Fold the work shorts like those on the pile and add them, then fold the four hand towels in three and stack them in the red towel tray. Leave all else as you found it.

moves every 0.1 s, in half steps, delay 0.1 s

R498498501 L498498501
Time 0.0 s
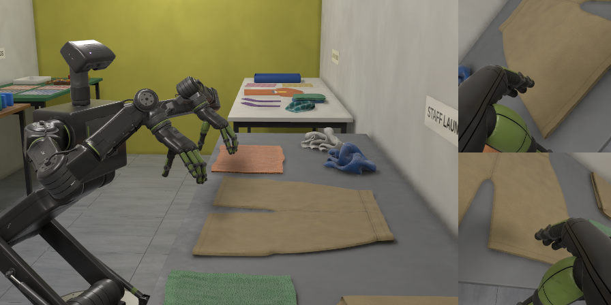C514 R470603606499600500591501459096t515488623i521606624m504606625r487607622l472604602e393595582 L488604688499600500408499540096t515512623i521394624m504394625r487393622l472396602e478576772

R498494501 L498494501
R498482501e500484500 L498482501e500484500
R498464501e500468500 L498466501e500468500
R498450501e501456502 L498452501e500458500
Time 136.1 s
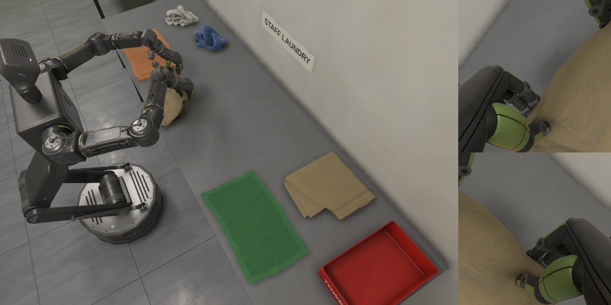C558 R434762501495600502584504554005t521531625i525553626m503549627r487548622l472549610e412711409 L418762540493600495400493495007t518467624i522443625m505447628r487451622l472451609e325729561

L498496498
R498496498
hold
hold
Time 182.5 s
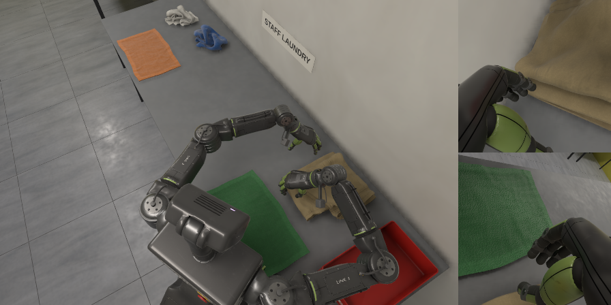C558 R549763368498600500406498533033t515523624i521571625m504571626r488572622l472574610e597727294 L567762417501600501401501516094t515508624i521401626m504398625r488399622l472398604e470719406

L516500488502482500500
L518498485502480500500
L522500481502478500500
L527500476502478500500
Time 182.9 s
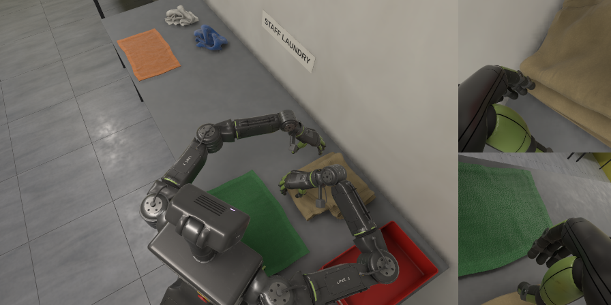C558 R549763368498600500406498533033t515523624i521571625m504571626r488572622l472574610e597727294 L572763414501600502400501501096t515509624i521398625m504398625r488398622l472399604e472717404

L531500476502476502500
L533502473502474502500e537484475
L532504471502474500500e535480473
L534504471504474499500e540490468
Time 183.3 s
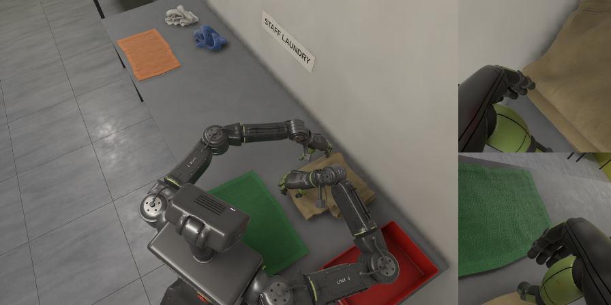C558 R549762368498600500406498533033t515523624i521571625m504571626r488572622l472574610e597727294 L580764408499600504402500482096t515509624i521398625m504398625r488398622l472399604e479713399

L532506469502474500500e542502466
R496496501 L534504467502480500500e543510462
L536512467502488500500
L537518464500494500500
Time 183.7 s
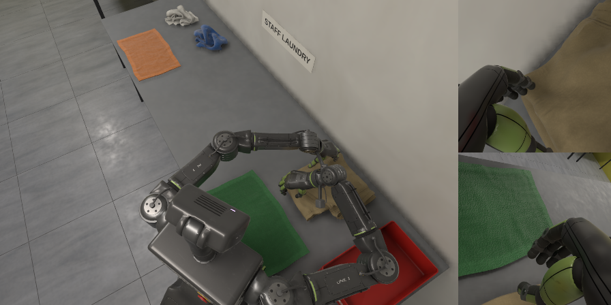C558 R549763368498600500406498533033t515523624i521571625m504571626r488572622l472574610e597728294 L588766402498600505405500467096t515509624i521398625m504398625r488397622l472399604e489715391

L536524467
L526526472
L518524481
L507524491
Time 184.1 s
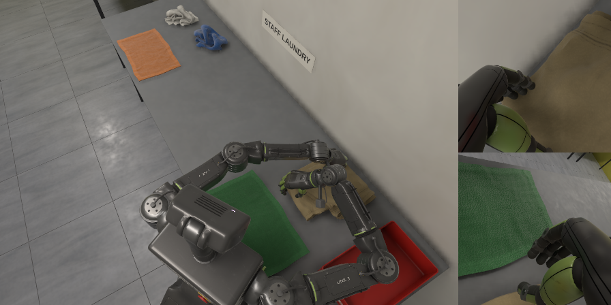C558 R549763368498600500406498533033t515523624i521571625m504571626r488572622l472574610e597727294 L595772396498600505406499466096t515509624i521398625m504398625r488397622l472399604e496719383

L499522496
L496520501
L496518499
L496510499
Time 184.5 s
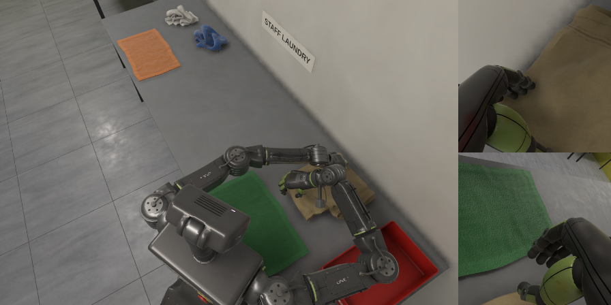C558 R549763368498600500406498533033t515523624i521571625m504571626r488572622l472574610e597727294 L595777395498600505406500466096t515509624i521398625m504398625r488397622l472399604e496722383

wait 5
L496496501
hold
hold
hold
hold
L493498505
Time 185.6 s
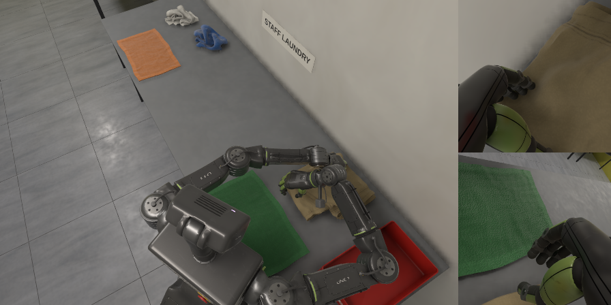C558 R549763368498600500406498533033t515523624i521571625m504571626r488572622l472574610e597727294 L595777395498600505406500467096t515509624i521398625m504398625r488397622l472399604e496722383

L490498514
L486498518
L485498520
L485500522
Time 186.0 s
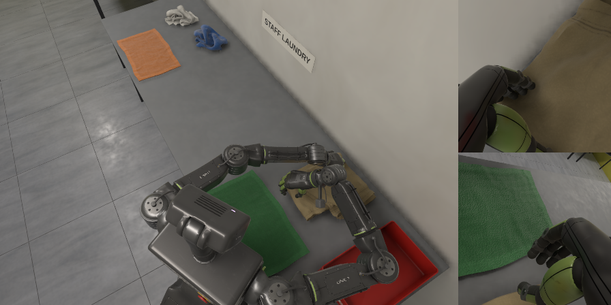C558 R549763368498600500406498533033t515523624i521571625m504571626r488572622l472574610e597727294 L593777399498600505406500467096t515509624i521398625m504398625r488397622l472399604e494723385

L483500525
L483500523
L485498524t500499500
L487498520
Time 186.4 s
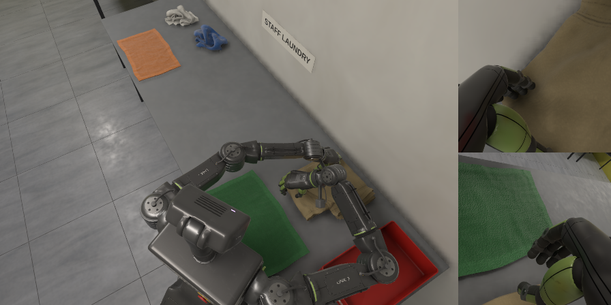C558 R549763368498600500406498533033t515523624i521571625m504571626r488572622l472574610e597727294 L590778404498600505406500467096t515509624i521398625m504398625r488397622l472399604e492723388

L488498516r499500500
Lt499500500
L494498503
hold
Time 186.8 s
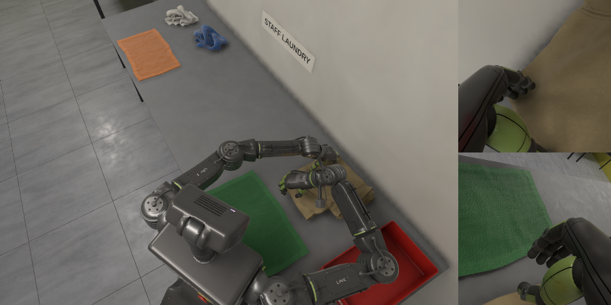C558 R549763368498600500406498533033t515523624i521571625m504571626r488572622l472574610e597727294 L589778406498600505406500467095t515508624i521398625m504398625r487397622l472399604e490723389

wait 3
Lm499500500
L498498498
Lt499501499
hold
Lt500501500
hold
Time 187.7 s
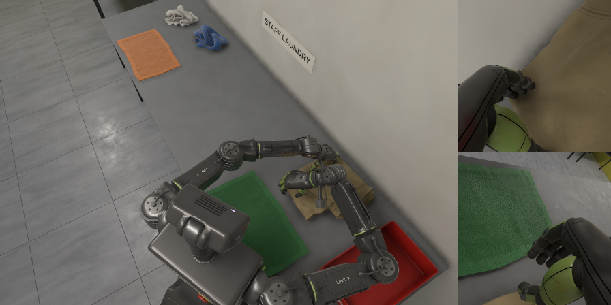C558 R549763368498600500406498533033t515523624i521571625m504571626r488572622l472574610e597727294 L589778406498600505406500467095t515508624i521398625m504398625r487397622l472399604e491723389

hold
Lt500499500
hold
hold
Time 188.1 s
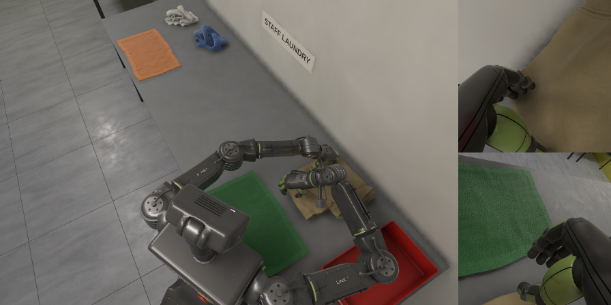C558 R549763368498600500406498533033t515523624i521571625m504571626r488572622l472574610e597727294 L589778406498600505406500467095t515508624i521398625m504398625r487397622l472399604e491723389

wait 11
Lm500501501
hold
hold
hold
L496500501
L494502503
L493504505m500500499
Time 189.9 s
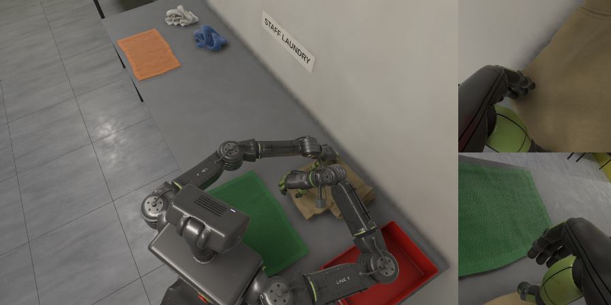C558 R549763368498600500406498533033t515523624i521571625m504571626r488572622l472574610e597727294 L589778406498600505406500467095t515509624i521398625m504398626r487397622l472399604e490723389

L493506507
L493506507m499500499
Lm499500500
hold
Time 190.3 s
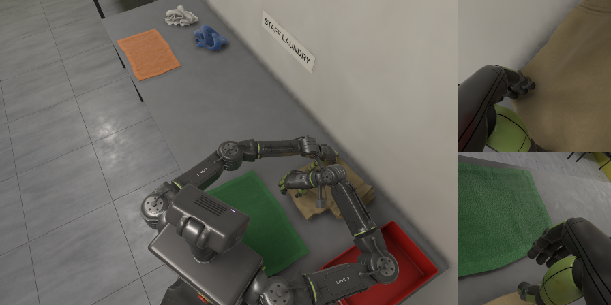C558 R549763368498600500406498533033t515523624i521571625m504571626r488572622l472574610e597727294 L588779408498600505406500467096t515509624i521398625m505398625r487397622l472399604e490724390

hold
hold
L492486503500498500500t500486501i500513500m499513500r500512500l500509504e498488502
L488470504e491478507
L486458504t500487500i500512500m500513500r500512500l500509504e489472512
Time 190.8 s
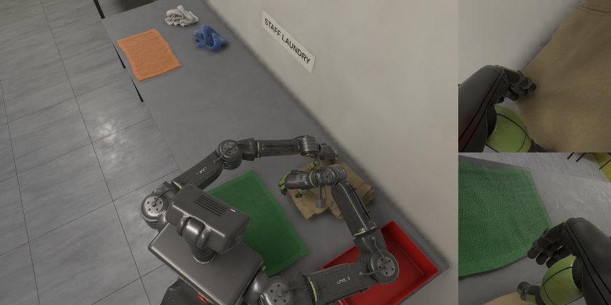C558 R549762368498600500406498533033t515523624i521571625m504571626r488572622l472574610e597726294 L588776408498600505406500466076t515499625i521409625m504407625r487406622l472405607e489722391

L482456504500502498500t500491499i500512500m500512500r500512500l500510502e486474516
Re500506500 L477462505500512498500t500489499i500513500m500512500r500512500l500516501e477488523
L471464508498522498500t500487500i500512500m500512500r500512500
L465472513496530501500t500488500m500512500r500512500l500510500
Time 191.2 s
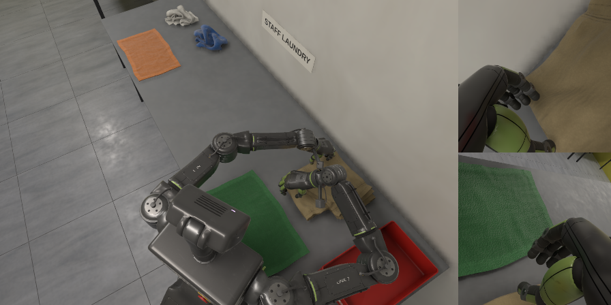C558 R549762368498600501406498533033t515523624i521571625m504571626r488572622l472574610e597727294 L584768410500600505403501474049t515486624i521423625m504421625r487420622l472422609e483718396

L460480518496534501500t500492500i500505500m500505500r500505500
L456478518498536498500t500498500i500504500m500505500r500505500
L452482519498536498500t500498500
L452486519498534498500t501491498i500505499m500504499
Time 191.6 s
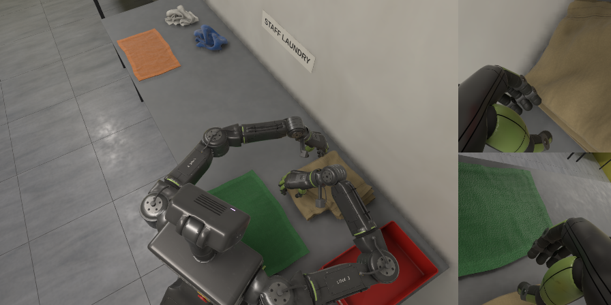C558 R549763368498600500406498533033t515523624i521571625m504571626r488572622l472574610e597727294 L576765413501600503400501497036t515479624i521428625m504427625r487427622l472426609e477719401

L456490518498530498500t500499500i500501500m500501500
L462494517498526500500t500492499i500505500m500502500
L468496515498520500500t499504501i500498501m500499501
L475496510498516500500
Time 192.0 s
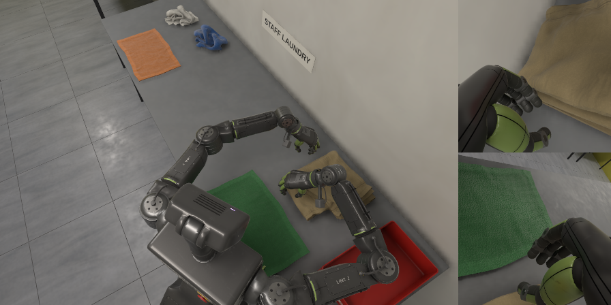C558 R549763368498600500406498533033t515523624i521571625m504571626r488572622l472574610e597727294 L568763417502600501402502519027t515473624i521432625m504430625r487429622l472426609e471721405

L479498507498512500500i500497500
L486498504
hold
hold
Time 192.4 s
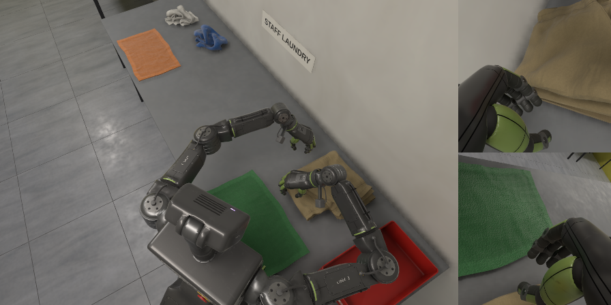C558 R549763368498600500406498533033t515523624i521571625m504571626r488572622l472574610e597727294 L564763419502600499403502525033t515477624i521429625m504429626r487429622l472426609e469723406

hold
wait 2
B497503495
B492507484
B487512472
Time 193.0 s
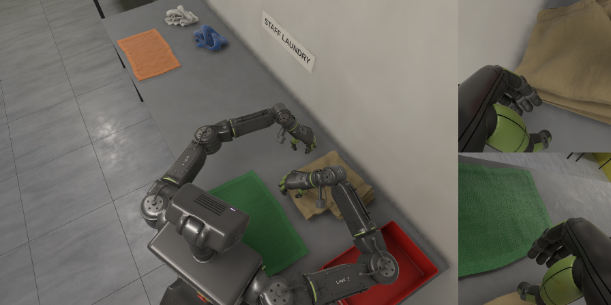C558 R549763367498600500406498534033t515523624i521571625m504571626r488572622l472574610e596727293 L565763418502600499403502526033t515477624i521429625m504429626r487429622l472426609e469722406

B482516462
B477520453
B473524444
B470528436
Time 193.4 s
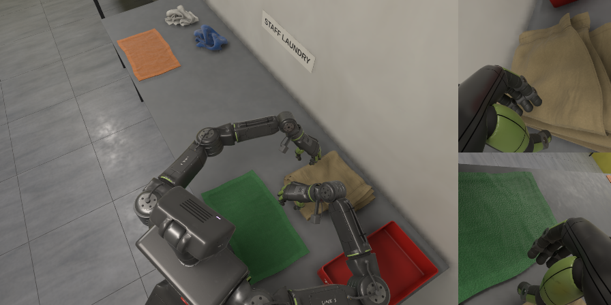C558 R545763352498600501412498547033t515523624i521571625m504571626r488572622l472574610e581727271 L568763399502600499408502540033t515477624i521429625m504429626r487429622l472426609e471722403

B468531429
B466533426
B464534423
B464535421
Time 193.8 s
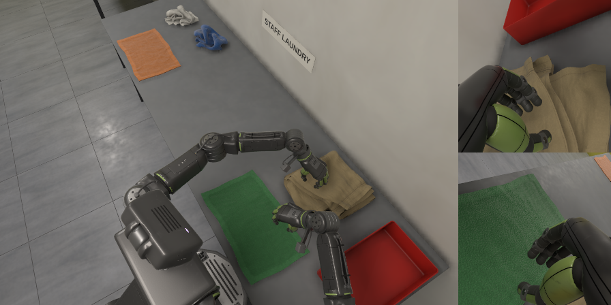C558 R535763331498600501425498566033t515523624i521571625m504571626r488572622l472574610e552727244 L568763372501600499420502560033t515477624i521429625m504429626r487429622l472426609e475722397

B465535423
B465534425
B467531429
B470528435
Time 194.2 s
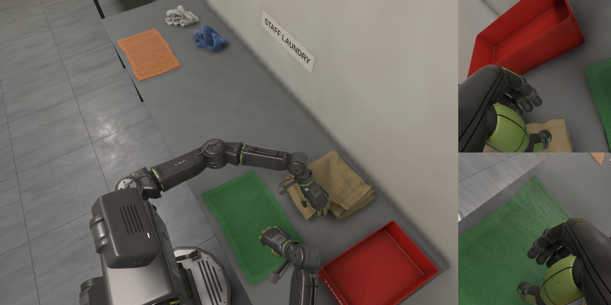C558 R520762313499600501442498581033t515523624i521571625m504571626r488572622l472574610e517727224 L562763345501600498435502576033t515477624i521429625m504429626r487429622l472426609e477722390

B473526441
B476522449
B480517459
B485512470
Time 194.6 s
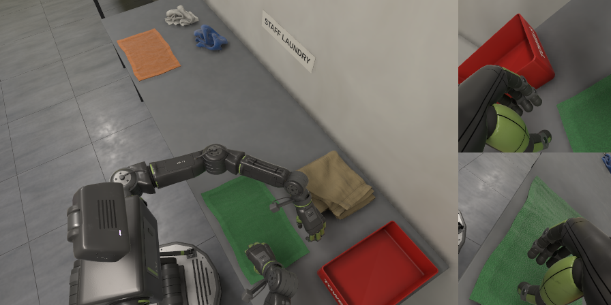C558 R508762302499600501455498589033t515523624i521571625m504571626r488572622l472574610e491727215 L554763328501600498448502585033t515477624i521429625m504429626r487429622l472426609e478722385

B491508481
B497504492
hold
hold
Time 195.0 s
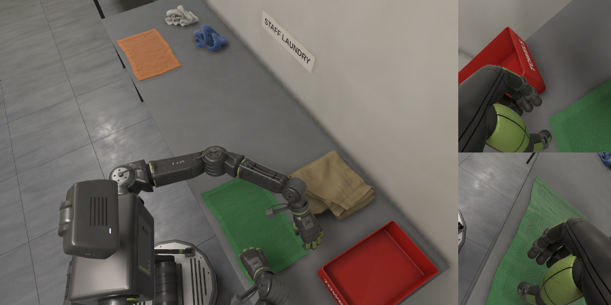C558 R505763300499600501459498591033t515523624i521571625m504571626r488572622l472574610e485727214 L552763324501600498451502587033t515477624i521429625m504429626r487429622l472426609e478722384

hold
hold
hold
hold
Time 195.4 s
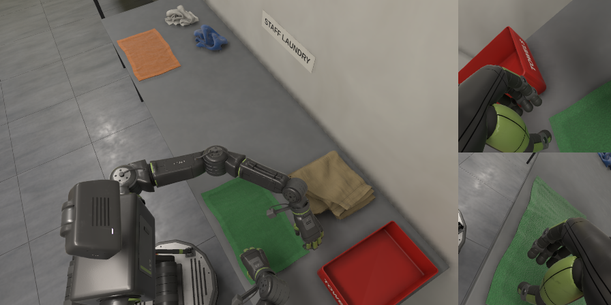C558 R505763300499600501459498591033t515523624i521571625m504571626r488572622l472574610e485727214 L552763324501600498451502587033t515477624i521429625m504429626r487429622l472426609e478722384

hold
hold
hold
R498512500 L498512500
R500528500 L498528500
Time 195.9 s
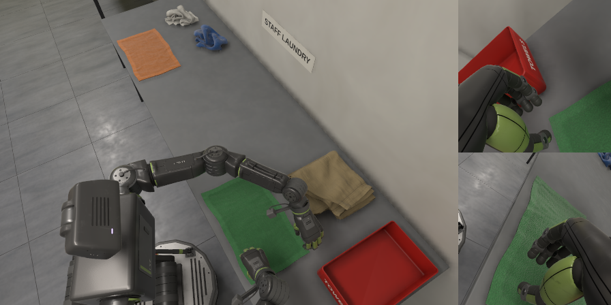C558 R505763300499600501459498591033t515523624i521571625m504571626r488572622l472574610e485727214 L552763324501600498451502587033t515477624i521429625m504429626r487429622l472426609e478723384

R502548498500498500500 L500546500
R502558498 L502554500
R500552500 L500550500
R500536500 L498534502
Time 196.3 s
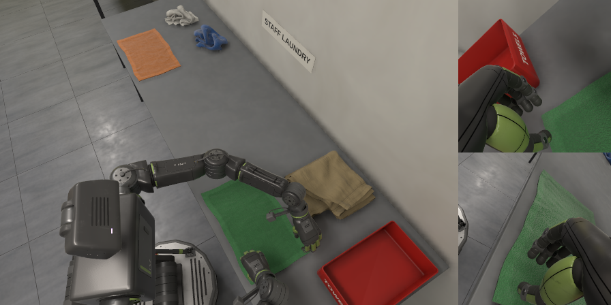C558 R506772299499600501458498591033t515523624i521571625m504571626r488572622l472574610e484732214 L553772323501600498451502587033t515477624i521429625m504429626r487429622l472426609e477728383

R498516500 L498516502
hold
hold
hold
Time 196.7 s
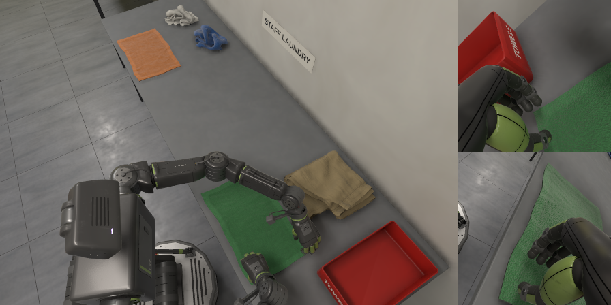C558 R506777299499600501458498591033t515523624i521571625m504571626r488572622l472574610e483734213 L553778323501600498451502587033t515477624i521429625m504429626r487429622l472426609e477730383

hold
hold
hold
L498496500
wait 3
R504506501 L498506498
R508516501500498498500 L499516496
R514526498 L501528494502498500500
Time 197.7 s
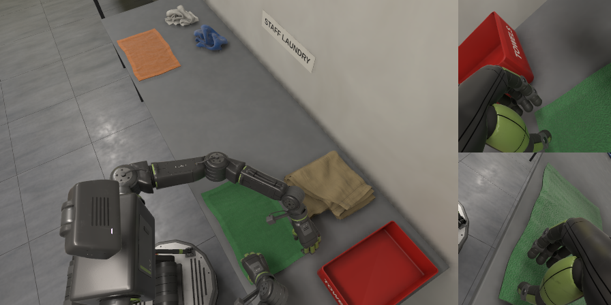C558 R507779299499600501458498591033t515523624i521571625m504571626r488572622l472574610e484735214 L553779323501600498451502587033t515477624i521429625m504429626r487429622l472426609e477731382

R516532498 L501532492
R514528498 L499528492
R510518499e503502506 L499520496
R504508501
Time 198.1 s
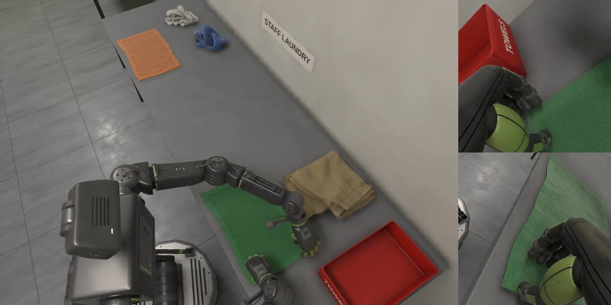C558 R510785298499600501457499590033t515523624i521571625m504571626r488572622l472574610e484737215 L554785321501600499450501587033t515477624i521429625m504429626r487429622l472426609e477734379

L498500500
hold
R498498500
hold
R498500500 L496500501
R498504500 L496502501
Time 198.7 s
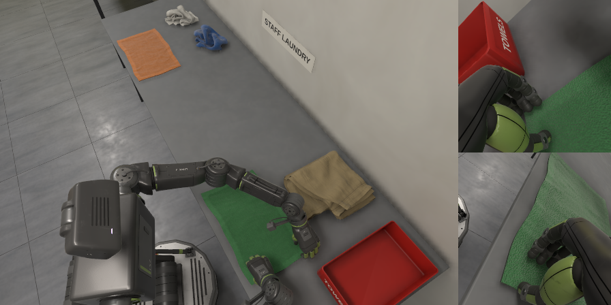C558 R511786298500600501457499590033t515523624i521571625m504571626r488572622l472574610e484737215 L554786321501600499450501587033t515477624i521429625m504429626r487429622l472426609e477735379

R498506502 L498504502
R498504502 L498506502
R498504502 L498506500
R498504500 L496504501
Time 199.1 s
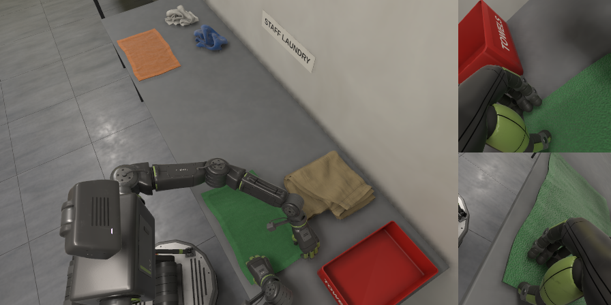C558 R511787299500600501457499590033t515523624i521571625m504571625r488572622l472574610e484738216 L554787321501600499451501587033t515477624i521429625m504429626r487429622l472426609e477735379

R498506500 L496504501
R498506500t499499500 L498506502
Rm500501500 Lt501500500
Ri500500501
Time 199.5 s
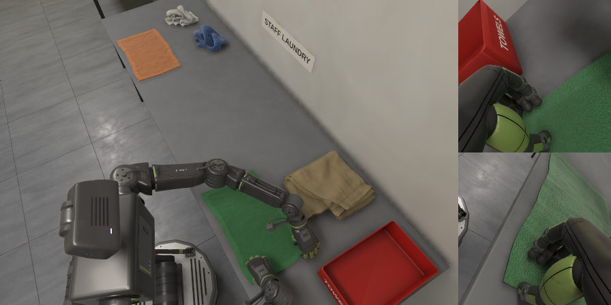C558 R511787299500600502457499590032t515523624i521571625m504570625r488572622l472574610e484738216 L554788321501600499451502587033t514478624i521429625m504429625r487429622l472426609e477735378

hold
hold
Rt500504500i500494500m500496500r500495500l500496500 L496504503t501495500i500504500m500505500r500506500l500505500
R496504503 L495504505
R495506505500498500500i500493499m500495500r500495500l500496500 L495506507i500504500m500505500r500506500
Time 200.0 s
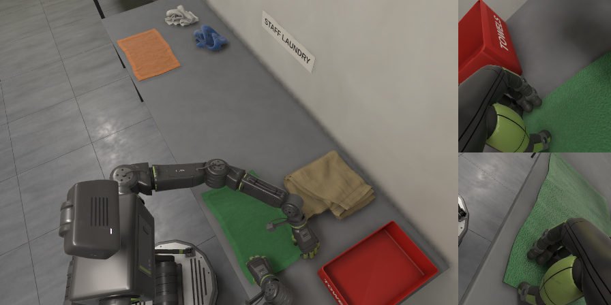C558 R511787299500600502457499590028t515525624i521567626m504568625r488568622l472571610e484738216 L554788321501600499451502587028t515475624i521432625m504433625r487433622l472430610e477736379

R495506505t500504500i500493499m500495500r500495500l500495500 L495506509t500496500i500505500m500505500r500506500l500505500
R495504505t500504500i500494500m500496500r500495500l500495500 L495506507t500496500m500505500r500506500l500506500
R495504505m500496500r500495500l500494500 L495506507i500505500m500505500r500506500l500506500
R495504507t500504500i500495500m500496500r500495500l500494500 L495506509t500496500i500505500m500505500r500506500l501506500
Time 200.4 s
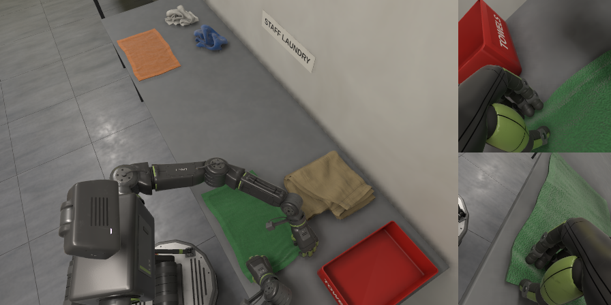C558 R510787300500600502456498590018t515528624i521561626m504562625r488563622l472565610e484738216 L553788322501600499451502587019t515471624i521437625m504438625r487440622l472436610e477736380

R495506507t500504500i500494500m500496500r500495500l500494500 L495506509t500496500i500505500m500505500r500506500l501506500
R495506505t500505500i500494500m500496500r500495500l500494500 L493506509t500496500i500505500m500505500r500506500l500506500
R495506505t500505500i500494500m500496501r500495500l500494499 L493506509t500496500i500505500m500505500r500506500l500506500
R495506505t500506500i500493500m500496501r500495500l500494499 L495506509t500496500i500505500m500505500r500506500l500506500
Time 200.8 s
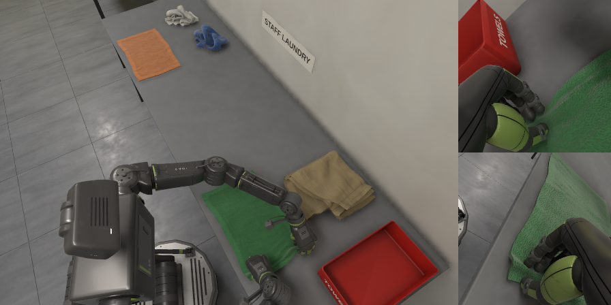C558 R510787301500600502456498590010t515531625i521555626m504558625r488557622l472559610e484738217 L553788323501600499450502587009t515467624i521442625m504444625r487446622l472443610e477736381

R495504505t500506500i500493499m500496500r500495500l500494500 L495506509t500497500i500505500m500505500r500506499l500506500
R495506505t500507500i500494499m500495500r500495500l500495500 Lt500496500i500505500m500505500l500506499
Rt501503499m500495500r500495500l501495500 Li500506500m500505500
R496506501i500498499m500495500r500495500 Lt500495500i500507499m500506500
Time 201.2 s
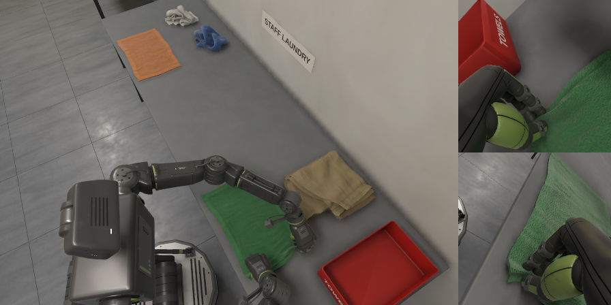C558 R509787302500600502456499590003t514533626i521550626m504552626r488551622l472551609e485738217 L552788324501600499451502587002t515464625i521447626m504449626r487453621l472451609e476736382

Rm500495500 Lt500494500i500507498
R498504500t502518495i499493497m500498498l500499500 Lt501486496i499509497m500505498
Rt503531489i499487494m500496496 L497508506t503473489i498517493m501508495
R498506498t505540483i498483492m501494495 Lt504463482i497523490m501512493
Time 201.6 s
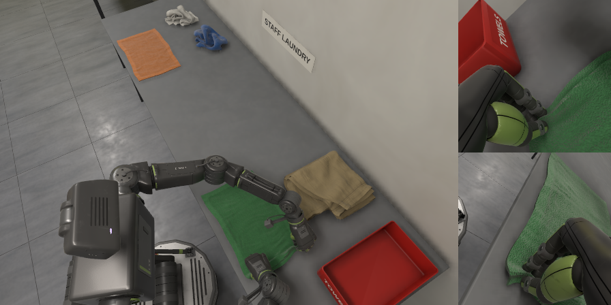C558 R509787302500600502456499590001t515533625i521548625m504550625r488547622l473549609e485738217 L552788324501600499451502587000t515464625i521448626m504450627r487453621l472451609e476736382

hold
L497506505
Ri497481491m500492496
hold
hold
